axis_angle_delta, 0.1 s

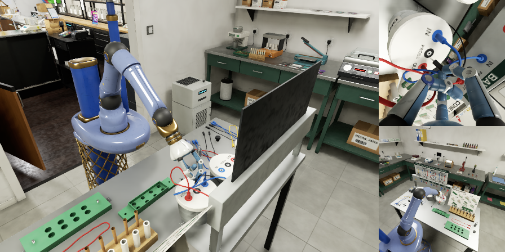R 691 -55 182, 67 1 -74, 74 -2 67, 14, tips 0 28 100, 7 5 143, -7 5 143. Base. Camera 1102 -564 794, -57 64 -51, 75 67 2

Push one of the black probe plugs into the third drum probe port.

position: -0.1 0.0 -0.4; rotation: 0.07 -1.00 0.00 3.8; gripper: 1.4; thumb: 0.0 0.0 0.0; index: -1.4 -0.2 -0.8; middle: 1.4 -0.2 -0.8
base: 0.0 0.0 0.0
